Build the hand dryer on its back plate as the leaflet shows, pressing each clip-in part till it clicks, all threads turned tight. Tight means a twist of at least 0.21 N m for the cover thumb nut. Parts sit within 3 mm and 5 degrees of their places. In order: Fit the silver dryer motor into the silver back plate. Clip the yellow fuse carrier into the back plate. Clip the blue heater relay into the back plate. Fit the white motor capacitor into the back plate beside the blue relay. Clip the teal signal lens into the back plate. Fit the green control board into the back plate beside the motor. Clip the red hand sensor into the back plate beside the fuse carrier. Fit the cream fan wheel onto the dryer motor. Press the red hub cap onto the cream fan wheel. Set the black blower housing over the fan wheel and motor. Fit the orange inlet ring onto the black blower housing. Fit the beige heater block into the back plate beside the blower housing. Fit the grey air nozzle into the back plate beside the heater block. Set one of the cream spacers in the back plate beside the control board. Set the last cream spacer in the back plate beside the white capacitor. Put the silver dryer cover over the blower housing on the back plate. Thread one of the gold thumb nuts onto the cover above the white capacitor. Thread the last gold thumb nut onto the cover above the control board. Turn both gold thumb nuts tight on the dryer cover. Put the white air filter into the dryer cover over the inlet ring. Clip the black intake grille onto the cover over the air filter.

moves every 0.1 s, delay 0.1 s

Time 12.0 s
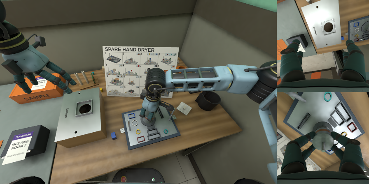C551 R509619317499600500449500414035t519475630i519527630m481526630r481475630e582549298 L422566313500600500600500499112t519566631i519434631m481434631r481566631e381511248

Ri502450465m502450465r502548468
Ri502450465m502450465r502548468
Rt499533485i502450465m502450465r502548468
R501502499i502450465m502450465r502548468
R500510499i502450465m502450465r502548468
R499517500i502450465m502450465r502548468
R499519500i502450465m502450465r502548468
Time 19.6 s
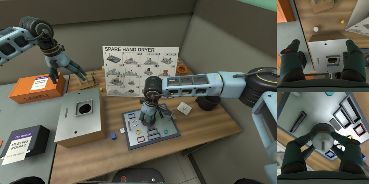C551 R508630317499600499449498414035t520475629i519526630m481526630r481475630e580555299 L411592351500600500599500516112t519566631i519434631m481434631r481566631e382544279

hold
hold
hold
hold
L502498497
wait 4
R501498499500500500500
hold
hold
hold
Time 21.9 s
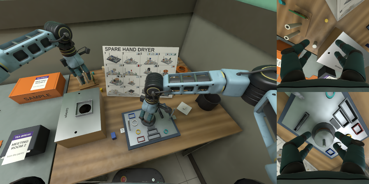C551 R510622319500600500449500414058t519463631i519538631m481537631r481462631e582551298 L422599361500600499565500424058t519536631i519462631m481462631r481538631e393547290

R527445525i500499500 L520514518501552500500t500495500i500511500m500511500r500489500
R528448526 L519516517501549500500t500495500i500505500m500505500r500495500
R524457522 L516525514500542500500t500498499
R518467517 L512537511500533500500t500489498i500513497m500513497r500487497
R511480510 L507549506500520500500t500499500i500502500m500502500r500498500
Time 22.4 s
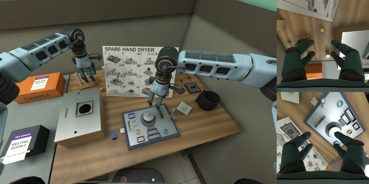C551 R519604328500600500449499414057t519463631i519537631m481537631r481463631e588544295 L428608368500600499508499400038t519526631i519472631m481472631r481528631e401550296

L503556502
L501551499
L501540498501501500500i500498500m500498500r500502500
L500524498
hold
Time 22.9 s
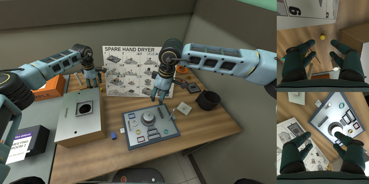C551 R521601329500600499449500414057t519463631i519537631m481537631r481463631e589543294 L429626369500600499499499400038t519527631i519473631m481473631r481527631e405558297

L500504499
hold
hold
hold
L500507499
L500515499501500499500
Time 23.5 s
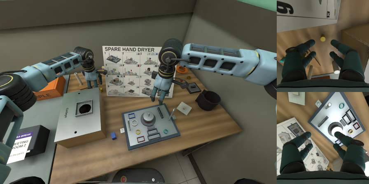C551 R521601329500600499449500414057t519463631i519537631m481537631r481463631e589543294 L429628369500600500499500400038t519527631i519473631m481473631r481527631e405559298

L500521499
L500520499
L500513498
hold
hold
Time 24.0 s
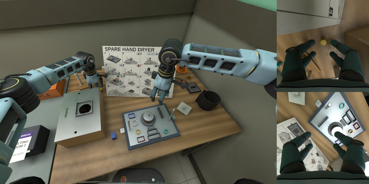C551 R521601329500600499449500414057t519463631i519537631m481537631r481463631e589543294 L429634369500600500499500400038t519527631i519473631m481473631r481527631e406562297

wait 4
L500500499
hold
hold
L500499499
hold
hold
Lt500495500i500505500m500505500r500495500
hold
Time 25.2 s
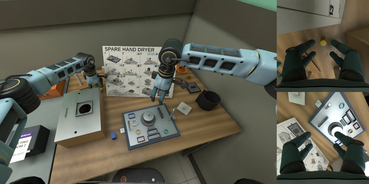C551 R521601329500600499449500414057t519463631i519537631m481537631r481463631e589543294 L429635369500600501499501400037t519526631i519473631m481473631r481527631e406562298

Lt500495500i500505500m500505500r500495500
Lt500495500i500505500m500505500r500495500
Lt500495500i500505500m500505500r500495500
Lt500495500i500505500m500505500r500495500
Lt500495500i500505500m500505500r500495500
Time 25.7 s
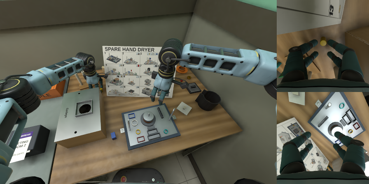C551 R521601329500600499449500414057t519463631i519537631m481537631r481463631e589543294 L429635369500600501499501400021t519518631i519481631m481481631r481519631e406562298

Lt500495500i500505500m500505500r500495500
Lt500495500i500505500m500505500r500495500
Lt500495500i500505500m500505500r500495500
Lt500500499i500500499m500505500r500495500
Lt500491496i500513495m500511495r500489495
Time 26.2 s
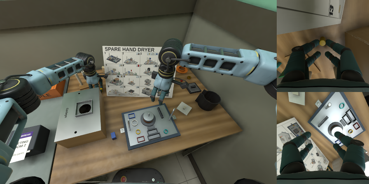C551 R521601329500600499449500414057t519463631i519537631m481537631r481463631e589543295 L429635369500600501499501400013t519513632i519484632m481488631r481512631e406562298

Lt500476486i500536478m500532479r500468479
Lt500464475i500549457m500543459r500457459
Lt500462470i500551448m500542454r500458454
Lt500465473i500549451m500540459r500460459
Lt500470480i500546461m500535468r500465468
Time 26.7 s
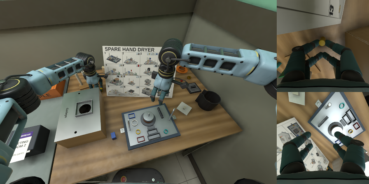C551 R521601329500600499449500414057t519463631i519537631m481537631r481463631e589543294 L429635369500600501499501400008t519510629i519486631m481496627r481504627e406562298

Lt500475485i500541469m500530476r500470476
Lt500480490i500535478m500524484r500476484
Lt500483492i500531482m500520488r500480488
L501497499
L501484499499499500500
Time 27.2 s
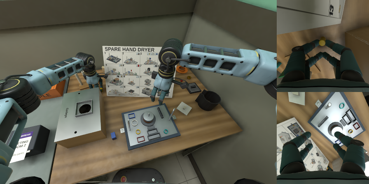C551 R521601329500600499449500414057t519463631i519537631m481537631r481463631e589543294 L429635369500600500499501400009t519511630i519486631m481495628r481505628e406562297

L502468498e497483500
L504449495499497500500
L507435491500495500500
L512429485500490500500t500478488i500536476m500526482r500474482
L517430479500486500500t500474485i500541470m500530476r500470476
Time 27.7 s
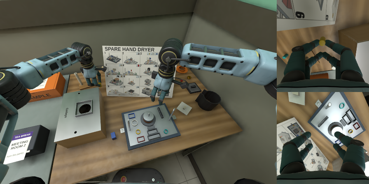C551 R521601329500600499449500414057t519463631i519537631m481537631r481463631e589543294 L431616368500600500504500400009t519511630i519486631m481495628r481505628e402553296

L525443471499480500500t500471482i500545464m500534471r500466471
L532458463499475500500t500468478i500547457m500537465r500463465
L541474454499468500500t500465474i500549450m500540458r500460458
L548483447499463500500t500464473i500550447m500541456r500459456
L552489441499459500500
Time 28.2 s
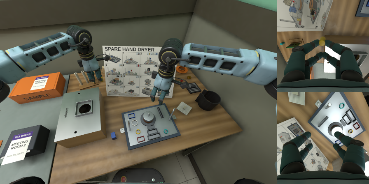C551 R521601329500600499449500414057t519463631i519537631m481537631r481463631e589543294 L444600353500600501538500408008t518510629i519486631m481496627r481504627e396546293

L554491439499458500500
L554492439499458500500
L554492439499458500500e510490506
L554492439499457500500
L554492439499457500500
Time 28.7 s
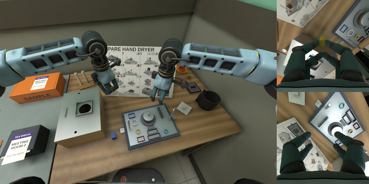C551 R521601330500600499449500414057t519463631i519537631m481537631r481463631e589543295 L465596330500600501582501443008t518510629i519486631m481496627r481504627e398543294

L554493438499457500500
L554493439499458500500
L553496440499458499500
L551500443499460499500
L543511451499466499500
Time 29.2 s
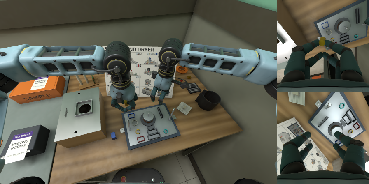C551 R521601330500600499449500414057t519463631i519537631m481537631r481463631e588543295 L486594307500600500600501496008t518510629i519486631m481496627r481504627e410539300

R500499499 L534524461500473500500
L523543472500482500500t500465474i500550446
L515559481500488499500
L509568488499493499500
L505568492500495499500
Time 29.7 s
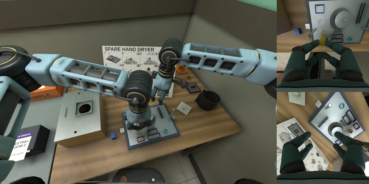C551 R521601330500600499449500414057t519463631i519537631m481537631r481463631e588543295 L495611296499600500597501523008t518510629i519486631m481496627r481504627e421545304

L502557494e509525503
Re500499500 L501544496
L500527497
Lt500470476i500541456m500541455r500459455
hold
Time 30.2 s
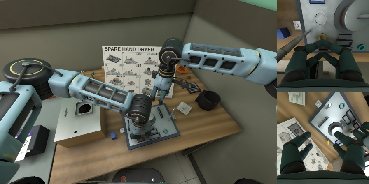C551 R521601330500600499449500414057t519463631i519537631m481537631r481463631e588543295 L496628295500600500597500525000t518504627i519495627m481496627r481504627e424552305

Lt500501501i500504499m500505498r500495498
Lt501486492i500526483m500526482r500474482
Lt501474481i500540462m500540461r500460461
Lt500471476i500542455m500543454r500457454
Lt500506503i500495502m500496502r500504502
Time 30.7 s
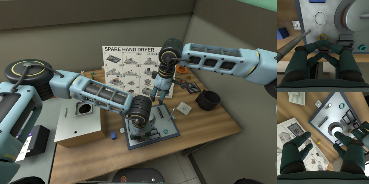C551 R521601330500600499449500414057t519463631i519537631m481537631r481463631e588543295 L496629295500600500597500525000t519505627i519496628m481496628r481504628e424552305

Li500496502m500496502r500504502
Lt500509503i500493502m500493502r500506502
Lt500511502i500489502m500489502r500511502
Lt500513501i500485502m500485501r500515501
Lt500510501i500487501m500487501r500513501
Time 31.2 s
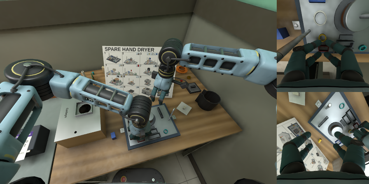C551 R521601330500600499449500414057t519463631i519537631m481537631r481463631e588543295 L496629295500600500597500525017t519518631i519485630m481484631r481515631e424552305

hold
Lm500497500
L499492499i500499500r500501500
L499483499
L500476499t500499500i500501500
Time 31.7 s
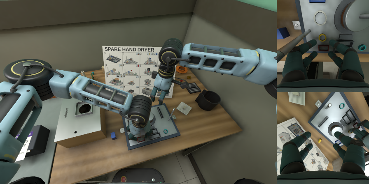C551 R521601330500600499449500414057t519463631i519537631m481537631r481463631e588543295 L496627295500600500597500525031t519523631i519477631m481477631r481523631e423551305

L500475499
L500481499
L499489499
hold
hold
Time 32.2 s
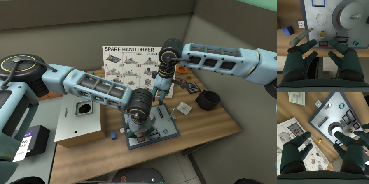C551 R521601330500600499449500414057t519463631i519537631m481537631r481463631e588543295 L496620295500600500597500525029t519523631i519477631m481477631r481523631e422548304

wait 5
L499500499
hold
hold
R492510507502506502500t500510500i500490500m500490500r500509499 L497485499
R483523516504512505500t500512500i500488500m500488500r500512499 L495470500
R472538526506520508500t500512500i500488500m500488500r500512500 L490451501
R465548533508526510500t500504499i500494499m500494499r500506499 L484443502
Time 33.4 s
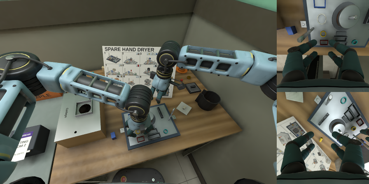C551 R516607334496600502441500419037t519474631i519527631m481528631r481472631e585545297 L495613295500600500597500526029t519523631i519477631m481477631r481523631e420545304

R461553536510529510500t500518494i500473490m500473491r500527491 L474447504
R461552536511528510500t500503499i500495499m500496499r500505499 L463459506
R467544530511524508500t500518494i500474489m500474489r500526489 L452479508
R474533522509518506500t500494503i500510504m500509504r500491504 L446496509
R484520513506511504500 L450507508
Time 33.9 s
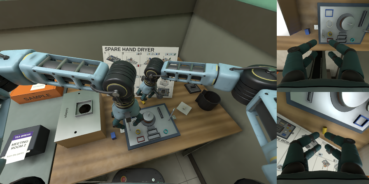C551 R503625347489598517417500444002t519488627i519506625m481508625r481493625e575555301 L481598298501600500597499525029t519523631i519477631m481477631r481523631e404539297

R492510506 L460511506
L476509503
L489505501
hold
hold
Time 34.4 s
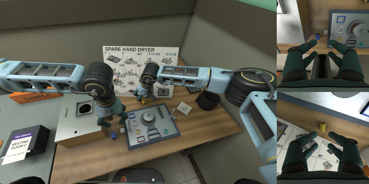C551 R501628349488597521414500448027t519478631i519522631m481522631r481478631e573557302 L470601300500600500597500525029t519523631i519478631m481477631r481523631e395542291

hold
L500500499
R500504499
R500513499
R500521498500501500500
R500525498
R500521498
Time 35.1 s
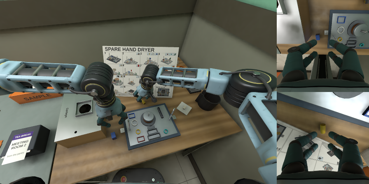C551 R501632349488597520414500449027t519478631i519522631m481522631r481478631e572560302 L470602300500600500597500525029t519523631i519478631m481477631r481523631e395542291

R500513499
hold
hold
hold
hold
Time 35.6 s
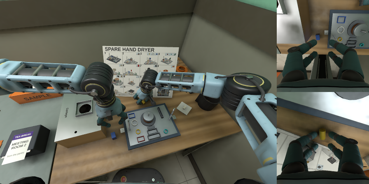C551 R501637349488597521414500449027t519478631i519522631m481522631r481479631e571561302 L470602300500600500597500525029t519523631i519478631m481477631r481523631e395542292

hold
Rr500498500
hold
Rr500498501
Rr500498501
Rr500498501
hold
Rr500499500
Rr500501500
hold
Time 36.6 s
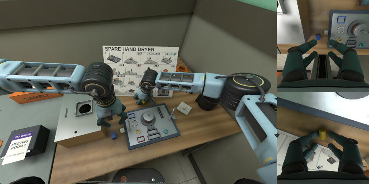C551 R501637349488597521414500449027t519478631i519522631m481522631r481478631e571561301 L470602300500600500597500525029t519523631i519478631m481477631r481523631e395542291

Rt500504500i500496500m500495500r500506499
hold
Rt500504500i500496500m500495500r500506500
Rt500504500i500496500m500495500r500505500
Rt500504500i500496500m500495500r500504500
Rt500504500i500496500m500495500r500505500
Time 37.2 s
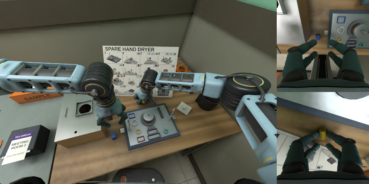C551 R501637349488597521414500449015t519484631i519516631m481515631r481485631e571561301 L470602300500600500597500525029t519523631i519478631m481477631r481523631e395542291

Rt500504500i500496500m500495500r500505500
Rt499500500i500499500m500499500r500501500
R501500499t500505498i500491497m500492497r500508497
Rt500511495i500482492m500484492r500515492
Rt500515493i500477488m500479488r500521489
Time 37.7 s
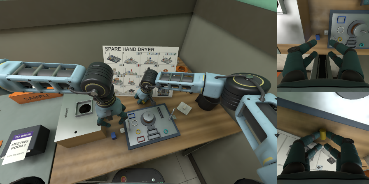C551 R501637349488597521414500449010t519487630i519514631m481506629r481493629e571561301 L470602300500600500597500525029t519523631i519478631m481477631r481523631e395542291

Rm500484491r500516491
R500500499t500515494i500477489m500484491r500516491
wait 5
R500501499
hold
hold
R500484499
R500467499
R500447499
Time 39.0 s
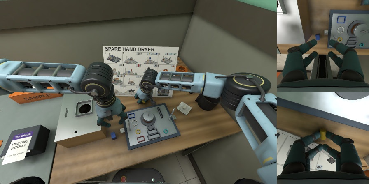C551 R501633349488597521414500449009t519488630i519513631m481505628r481494628e572560301 L470602300500600500597500525029t519523631i519478631m481477631r481523631e395542291

R501437499
R501441498
R501452499
R500470499
hold
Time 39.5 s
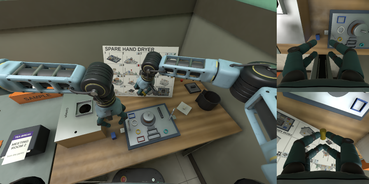C551 R501613349488597521414500449009t519488630i519513631m481505628r481494628e575551301 L470602300500600500597500525029t519523631i519478631m481477631r481523631e395542292

R500494499
hold
hold
hold
R500498499 L500497499
R500491499e499490500 L500491499e500492500
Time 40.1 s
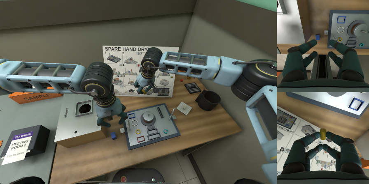C551 R501612349488597521414500449009t519488630i519513631m481505628r481494628e575550301 L470601300500600500597500525029t519523631i519478631m481477631r481523631e395542291

R500482499e499481500 L500482499e500483500
R501472499e500473500 L501473499e500475500
R501469498e500472500 L501469498e500473500
R501470498e500473500 L501470499e500474500
R500474499e499476500 L501473499e499475501
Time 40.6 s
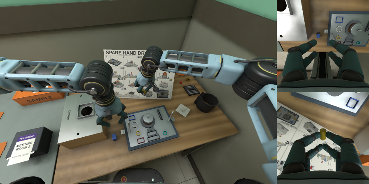C551 R501610349488597521414500449009t519488630i519513631m481505628r481494628e575549301 L470600300500600500597500525029t519523631i519477631m481477631r481523631e395541291

R500475499e499475500 L500475499e500475500
R500478499e499478500 L500478499e499477501
R500484499e499482500 L500485499e500482501
hold
Rt500514494i499476488
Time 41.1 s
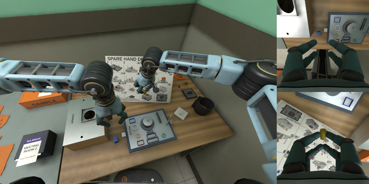C551 R501612349488597521414500449009t519488630i519513631m481505628r481494628e575550301 L470602300500600500597500525029t519523631i519478631m481477631r481523631e395543292

hold
hold
hold
R512500490505498503500
R525501481511496506500
R541503469518494511500
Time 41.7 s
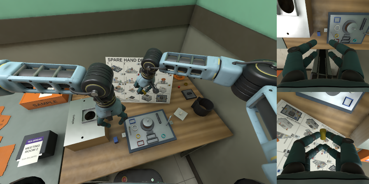C551 R502612348486596523414500448009t519488630i519513631m481505628r481494628e580551299 L470602300500600500597500525029t519523631i519478631m481477631r481523631e395543291

R553504460522492515500
R560504453524490518500
R562504450525490519500
R561504449525489520500
R560505449524490521500i499477488
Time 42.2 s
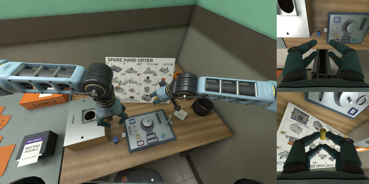C551 R523614334463580548421500439009t519488630i519513631m481505628r481494628e613556270 L470602300500600500597500525029t519523631i519478631m481477631r481523631e394543291

R560508450524489521500i499477488
R560512450523490522500i499476488
R560517452523490522500i499476488e505477420 Le501500500
R561523454522491522500i499476488e499479452
R561527456522491522500i499476488
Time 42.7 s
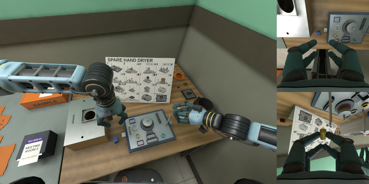C550 R545617315436546561431499428009t519488630i519513631m481505628r481494628e622550230 L470602300500600500597500525029t519523631i519478631m481477631r481523631e394543292

R561529457521492522500i499476488
R558528458520491522500i499476488
R553526460517492521500i499476488
R543521468514493517500i499476488
R532516476510495513500i498476488
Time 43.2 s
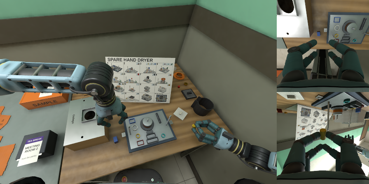C550 R568626299421508560439500420009t519488630i519513631m481505628r481494628e622554235 L470602300500600500597500525029t519523631i519478631m481477631r481523631e394542292

R519510486507497508500i498476488
Ri498476488
Ri498476488
Ri498476488
Ri498476488
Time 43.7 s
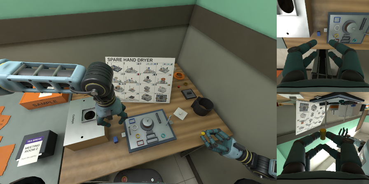C550 R574629294418496557442500418009t519488630i519513631m481505628r481494628e622559239 L470602300500600500597500525029t519523631i519478631m481477631r481523631e394542292

Ri498476488
Ri498476488
Ri498476488
R498500500i498476488
Ri498476487
R498500500i498476487
Ri498476487
Ri498476488
Ri498476488
Ri498476488
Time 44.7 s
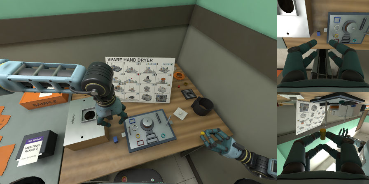C550 R574630294418496558442500418009t519488630i519513630m481505628r481494628e622559239 L470602300500600500597500525029t519523631i519478631m481477631r481523631e394542292

R499504499i498476488
R499513499i498476488
R499523499499500500500i498476488
R499529499i498476488
R499532499i498476488
R499532499i498476487
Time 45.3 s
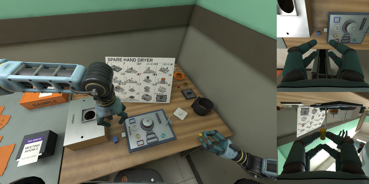C550 R574638294418496557443500418009t519488630i519513630m481505628r481494628e620566245 L470602300500600500597500525029t519523631i519478631m481477631r481523631e394542292

R499531499i498476487
R499528499t500513494i498476488
R498522499i498476488
R498513499i498476487
Ri498476488
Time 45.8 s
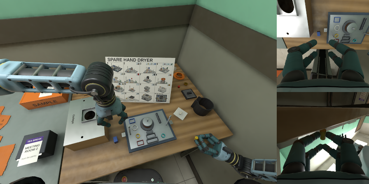C551 R574649294418496557443500418009t519488630i519513630m481505628r481494628e616576250 L470602300500600500597500525029t519523631i519478631m481477631r481523631e394542292

Ri498477488
R499500499i498477488
Ri498476488
Ri498476488
R499502499i498476487
R499504499i498477488
R499506499i498477488
